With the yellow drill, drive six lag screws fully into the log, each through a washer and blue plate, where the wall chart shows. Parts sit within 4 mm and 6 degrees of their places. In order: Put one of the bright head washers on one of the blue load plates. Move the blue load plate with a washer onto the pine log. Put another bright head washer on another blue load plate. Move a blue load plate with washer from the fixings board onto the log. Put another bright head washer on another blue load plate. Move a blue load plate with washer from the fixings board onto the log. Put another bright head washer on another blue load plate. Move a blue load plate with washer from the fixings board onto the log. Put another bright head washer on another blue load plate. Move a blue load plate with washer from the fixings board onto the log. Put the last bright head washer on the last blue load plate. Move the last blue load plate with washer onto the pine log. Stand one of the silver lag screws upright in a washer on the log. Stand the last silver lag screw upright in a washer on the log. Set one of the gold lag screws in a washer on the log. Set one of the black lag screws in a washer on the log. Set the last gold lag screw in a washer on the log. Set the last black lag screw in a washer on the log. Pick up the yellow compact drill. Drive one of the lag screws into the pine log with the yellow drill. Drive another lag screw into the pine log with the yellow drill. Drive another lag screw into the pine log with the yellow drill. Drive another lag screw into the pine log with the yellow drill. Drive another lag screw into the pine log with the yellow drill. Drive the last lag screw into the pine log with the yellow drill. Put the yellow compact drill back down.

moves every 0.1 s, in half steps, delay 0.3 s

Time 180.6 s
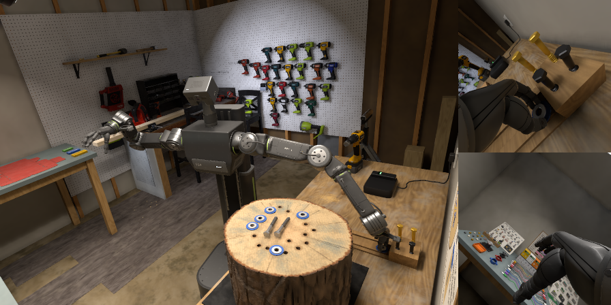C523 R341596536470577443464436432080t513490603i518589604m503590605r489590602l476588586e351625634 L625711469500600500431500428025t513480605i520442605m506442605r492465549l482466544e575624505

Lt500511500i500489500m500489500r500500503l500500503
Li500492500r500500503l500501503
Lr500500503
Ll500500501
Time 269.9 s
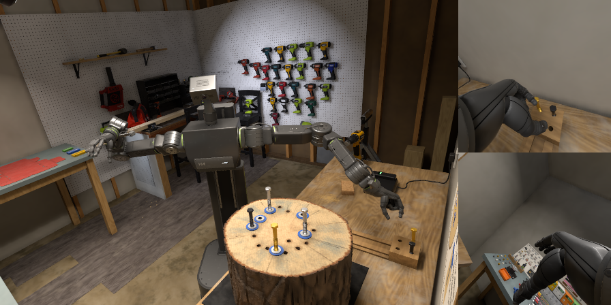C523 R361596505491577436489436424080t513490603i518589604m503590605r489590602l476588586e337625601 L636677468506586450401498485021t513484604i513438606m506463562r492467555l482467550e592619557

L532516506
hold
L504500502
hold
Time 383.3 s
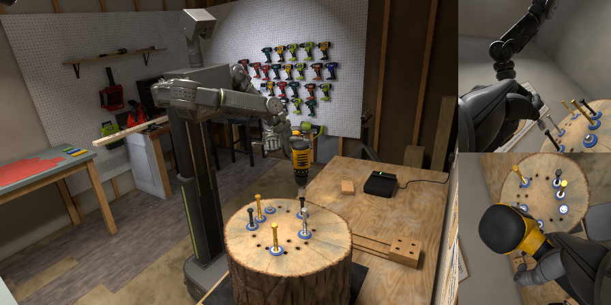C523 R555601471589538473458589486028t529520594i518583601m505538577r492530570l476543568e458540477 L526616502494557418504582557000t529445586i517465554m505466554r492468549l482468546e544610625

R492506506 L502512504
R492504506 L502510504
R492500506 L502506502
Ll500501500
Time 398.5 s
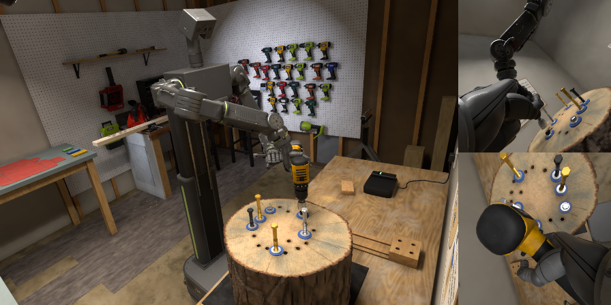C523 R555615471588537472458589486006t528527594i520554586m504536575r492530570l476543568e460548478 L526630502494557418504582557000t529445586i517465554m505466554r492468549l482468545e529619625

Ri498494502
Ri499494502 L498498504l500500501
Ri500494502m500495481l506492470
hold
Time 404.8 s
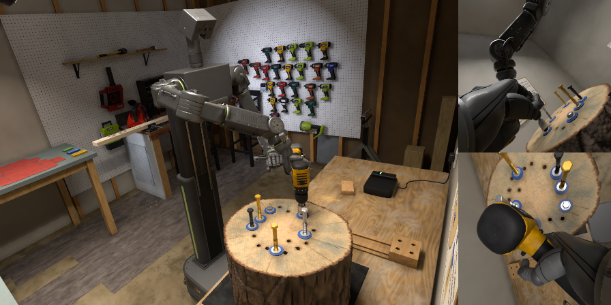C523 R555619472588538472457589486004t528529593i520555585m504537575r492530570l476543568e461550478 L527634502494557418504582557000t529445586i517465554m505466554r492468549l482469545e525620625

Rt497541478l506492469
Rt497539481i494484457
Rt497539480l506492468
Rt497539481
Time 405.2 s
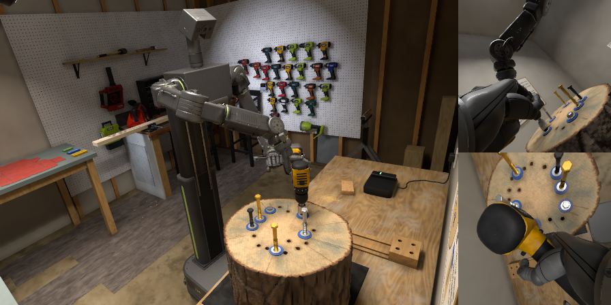C523 R555619472588538472457589486005t529529593i520555585m504537575r492530570l476543568e461550478 L527634502494557418504582557000t529445586i517465554m505466554r492468549l482468545e525620625

Rl506492469
Rl506490469 Ll500501501
Rl505492468
Rt497540480l506492469
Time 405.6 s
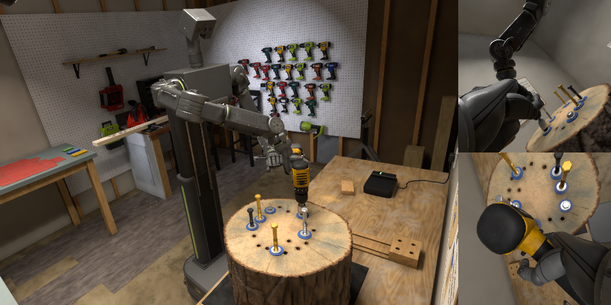C523 R555619472588538472457589486004t529529593i520555585m504536575r492530570l476543568e461550478 L527634502494557418504582557000t529445586i517465554m505466554r492468549l482468545e525620625

hold
Rt496541479
R492494506t496542478 L498498504
Rt497539481 Ll500499500
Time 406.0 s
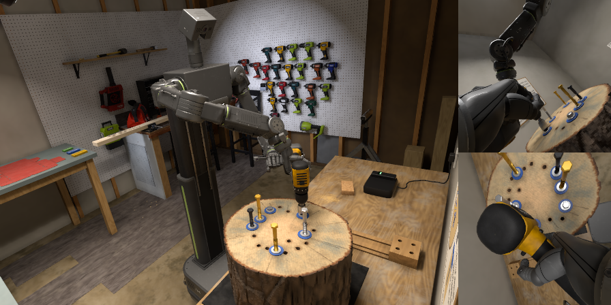C523 R555619472588538472457589486005t529528593i520555585m504536575r492530570l476543568e461550478 L527634502494557418504582557000t529445586i517465554m505466554r492468549l482469546e525620625

Rt498541478l507490469
Rt497541479l506492469 L498498504
hold
R492494506 L498500504
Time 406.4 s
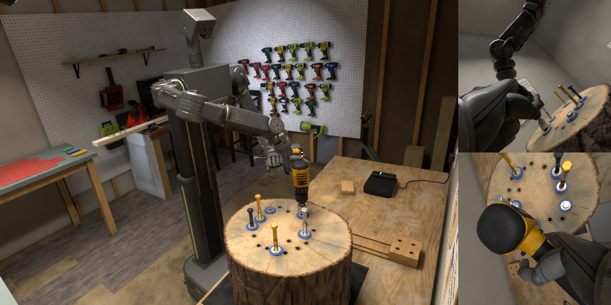C523 R555619472588538473457589486005t528528594i520555585m504536575r492530570l476543568e461550478 L527634502494557418504582557000t529445586i517465554m505466554r492468549l482469546e525620625

Rt498540479 Ll501500499
hold
Rl506492470
Rt498540480i494484457r499506468l506490470
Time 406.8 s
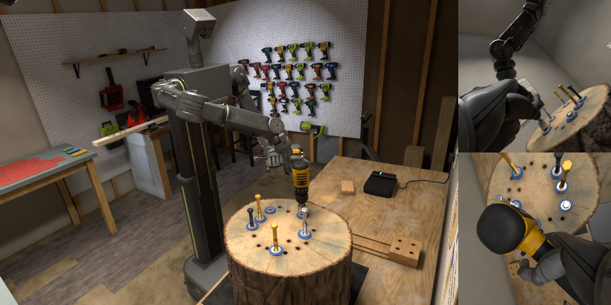C523 R555620472588538472457589486005t528528594i520555585m504536575r492530570l476543568e461550478 L527634502494557418504582557000t529445586i517465554m505466554r492468549l482468546e525620625

Rt496540479l505492469
Rt497539481l506492470
Rl506491470 Ll500501500
Rt498540480l505492469 Ll500501501
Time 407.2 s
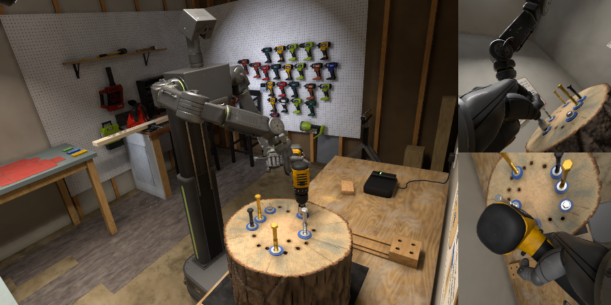C523 R555620472588538472457589486004t529529593i520555585m504536575r492530570l476543568e461550478 L527634502494557418504582557000t529445586i517465554m505466554r492468549l482468545e525620625

Rt496541480
Rl506492470 Ll499500501
Rl506490470
Rl505492469
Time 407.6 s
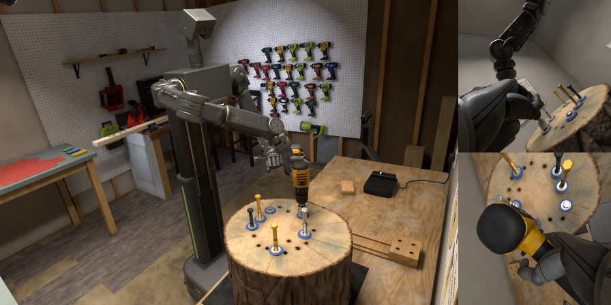C523 R555620472588538472457589486005t529528593i520555585m504536575r492530570l476543568e461550478 L527634502494557418504582557000t529445586i517465554m505466554r492468549l482469546e525620625

Rt497542478l505492470
Ri495483457l506491470
Rl505492469 Ll500499499
Rl505491469
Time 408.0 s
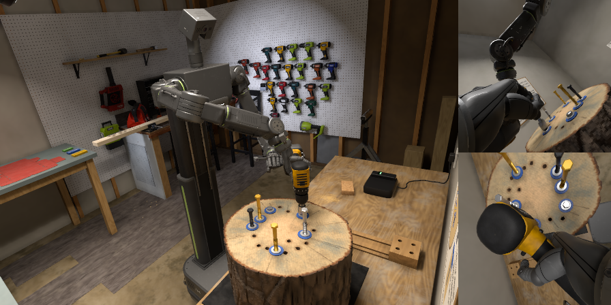C523 R555620472588538473457589486005t528528594i520555585m504536575r492530570l476543568e461550478 L527634502494557418504582557000t529445586i517465554m505466554r492468549l481469546e525620625

Rl505492470
Rl506490470 Ll501500500
Rl505492469
Rl505492470
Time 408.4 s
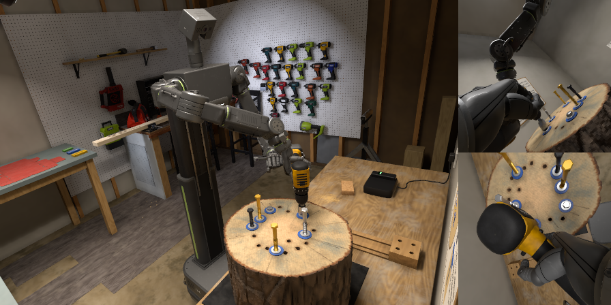C523 R555620472588538473457589486005t528528594i520555585m504536575r492530570l476543568e461550478 L527634502494557418504582557000t529445586i517465554m505466554r492468549l481468545e525620625

Rl506491470
Rl505492469
Rl505491469
Rl505492470 Ll500501500
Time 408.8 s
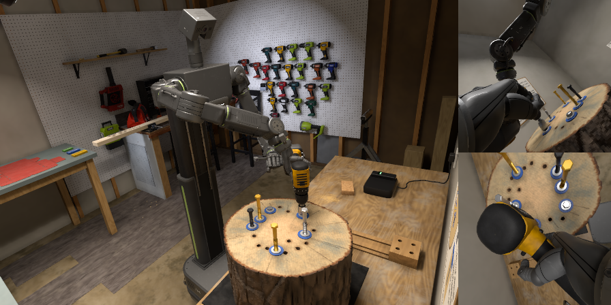C523 R555620472588538472457589486005t528528594i520555585m504536575r492530570l476543568e461550478 L527634502494557418504582557000t529445586i517465554m505466554r492468549l482468545e525620625

R492490506l506490470 L498496504
Rl505492469
Rl505492470
Rl506491470
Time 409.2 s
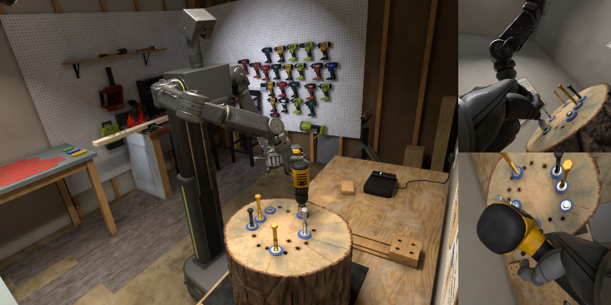C523 R555620472588538472457589486005t528528594i520555585m504536575r492530570l476543568e461550478 L527634502494557418504582557000t529445586i517465554m505466554r492468549l482469546e525620625

Rl505492469 Ll500500501
R492492506l505491469
Rl505492470 L498498504
Rl506490470 Ll500499500
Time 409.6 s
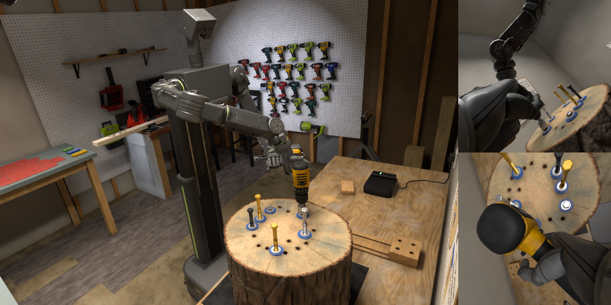C523 R555620472588538472457589486005t528528594i520555585m504536575r492530570l476543568e461550478 L527634502494557418504582557000t529445586i517465554m505466554r492468549l482469545e525620625

Rl505492469
Rl505492470 L498498504
R492492506l506491470
Rl505492469
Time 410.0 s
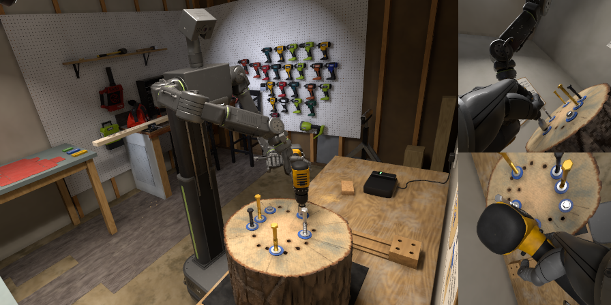C523 R555620472588538472457589486005t528528594i520555585m504536575r492530570l476543568e461550478 L527634502494557418504582557000t529445586i517465554m505466554r492468549l482469546e525620625

Ri495484457
Rl506492470
Rl506490470
Rl505492469
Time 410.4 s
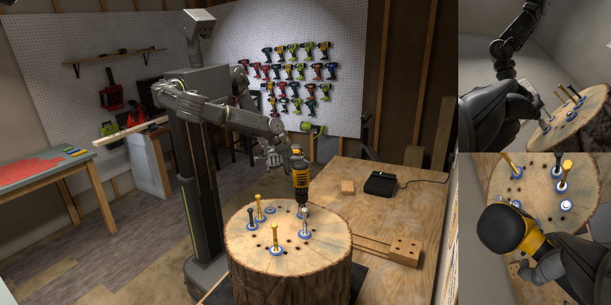C523 R555620472588538472457589486005t528528594i520555585m504536575r492530570l476543568e461550478 L527634502494557418504582557000t529445586i517465554m505466554r492468549l482468546e525620625

Rl506492470 Ll500501500
Rl506491470
Rl505492469
hold
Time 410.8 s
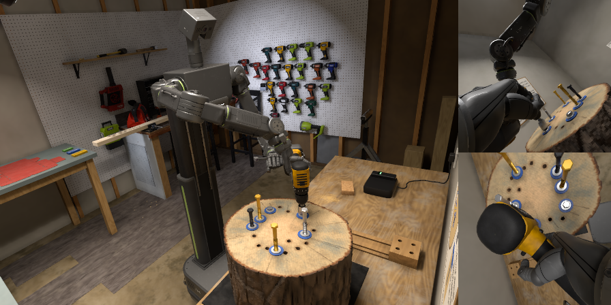C523 R555620472588538472457589486005t528528594i520555585m504536575r492530570l476543568e461550478 L527634502494557418504582557000t529445586i517465554m505466554r492468549l482468546e525620625

Rl505492470
Rl506490470
Rl505492469
Rl505492470 Ll500499499
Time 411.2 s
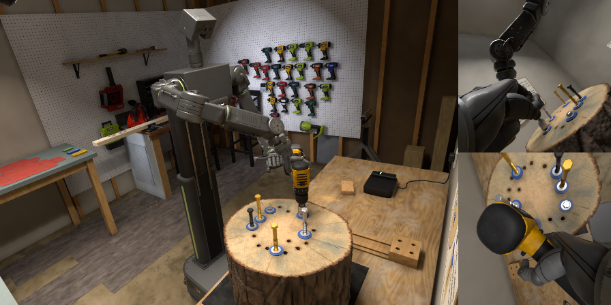C523 R555620472588538472457589486005t528528594i520555585m504536575r492530570l476543568e461550478 L527634502494557418504582557000t529445586i517465554m505466554r492468549l482469546e525620625

Rl505491470
Rl505492469
Rl505491469
Rl505492470
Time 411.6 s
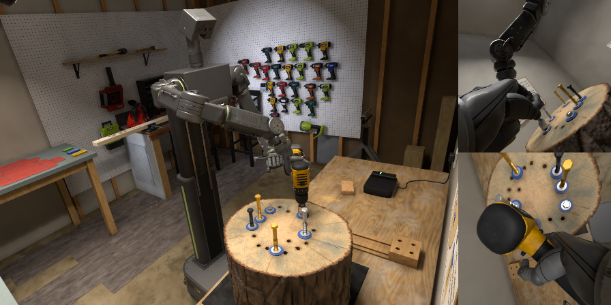C523 R555620472588538472457589486005t528528594i520555585m504536575r492530570l476543568e461550478 L527634502494557418504582557000t529445586i517465554m505466554r492468549l482468545e525620625

Rl506490470 Ll500500501
Rl505492469
R492490506l505492470 L498496504
Ri494484457l506491470 Ll500501500
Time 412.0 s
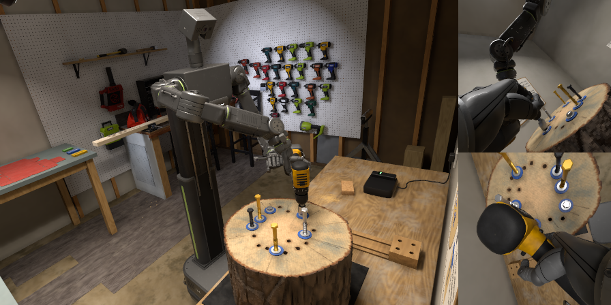C523 R555620472588538472457589486005t528528594i520555585m504536575r492530570l476543568e461550478 L527634502494557418504582557000t529445586i517465554m505466554r492468549l482468545e525620625

Rl505492469
hold
Rl506492470
R492492506l506490470 L498498502
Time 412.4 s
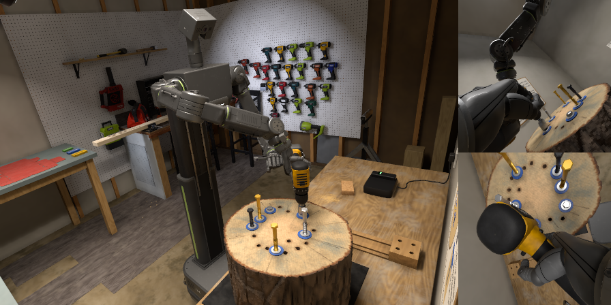C523 R555620472588538472457589486005t528528594i520555585m504536575r492530570l476543568e461550478 L527634502494557418504582557000t529445586i517465554m505466554r492468549l482468546e525620625

Rl505492469
Ri494484457l506492470
Rl506491470 L498498504
R492492506l505492469 Ll501499501
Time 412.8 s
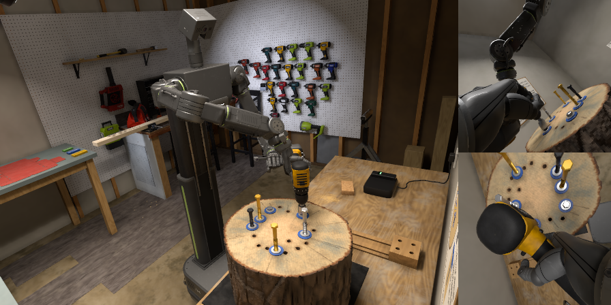C523 R555620472588538472457589486005t528528594i520555585m504536575r492530570l476543568e461550478 L527634502494557418504582557000t529445586i517465554m505466554r492468549l481469546e525620625

hold
Rl505492470
Rl506490470
Rl505492469
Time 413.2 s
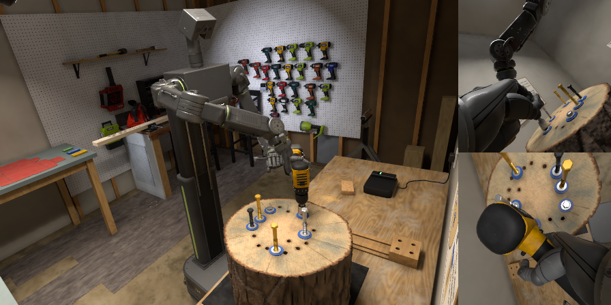C523 R555620472588538472457589486005t528528594i520555585m504536575r492530570l476543568e461550478 L527634502495557418504582557000t529445586i517465554m505466554r492468549l482469546e525620625

Ri495484457l505492470
Rl506491470 Ll500500499
Rl505492469
hold
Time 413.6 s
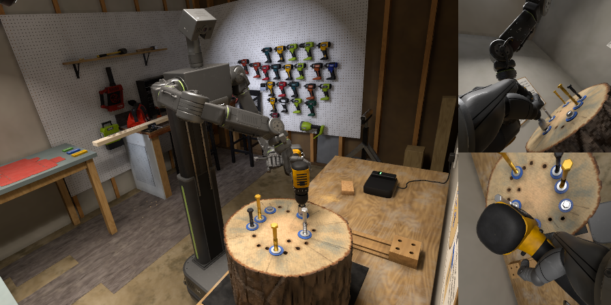C523 R555620472588538472457589486005t528528594i520555585m504536575r492530570l476543568e461550478 L527634502494557418504582557000t529445586i517465554m505466554r492468549l482468546e525620625

Rm500499468l505492470 Ll499501500
Rl506490470
Rl505492469
Rl505492470
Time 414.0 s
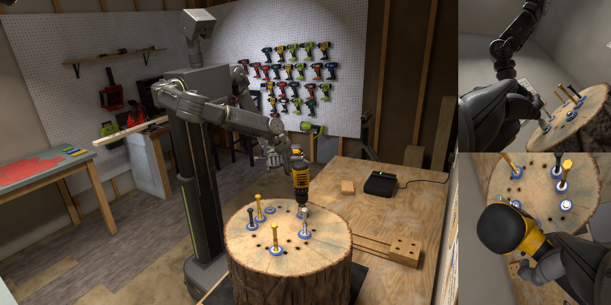C523 R555620472588538472457589486005t528528594i520555585m504536575r492530570l476543568e461550478 L527634502494557418504582557000t529445586i517465554m505466554r492468549l482468546e525620625

Rl506491470
Rl505492469
hold
Rr500506468l505492470 Ll501499500
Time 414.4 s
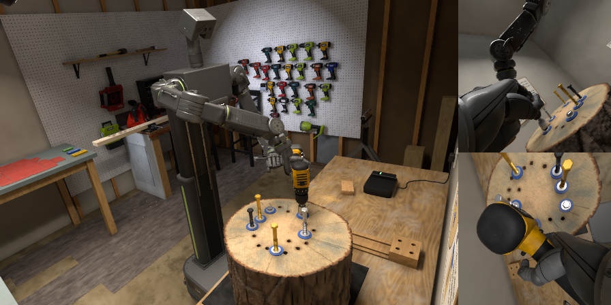C523 R555620472588538472457589486004t528528594i520555585m504536575r492530570l476543568e461550478 L527634502494557418504582557000t529445586i517465554m505466554r492468549l481469546e525620625

Rl506490470
Rl505492469
Rl505492470
Rm499500468r499506468l506491470
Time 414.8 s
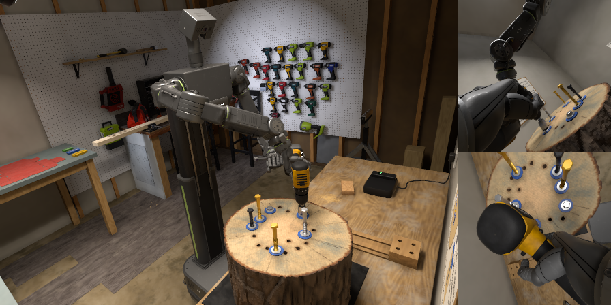C523 R555620471588538472457589486004t528528594i520555585m504536575r492530570l476543568e461550478 L527634502494557418504582557000t529445586i517465554m505466554r492468549l482469546e525620625

R492490506l505492469
hold
Rl505492470
Rl506490470
